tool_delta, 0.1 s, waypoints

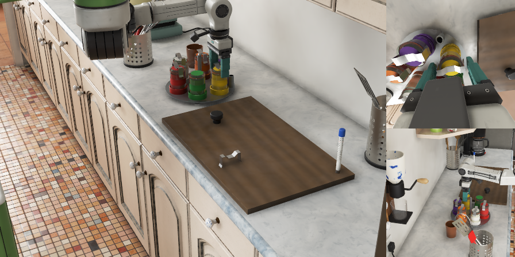R 67 827 1895, 0 100 1, 40 1 -92, 75. Base. Camera 1824, -2 49 87, 100 3 0

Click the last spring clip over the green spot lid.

R500500492499499500500 B500500500
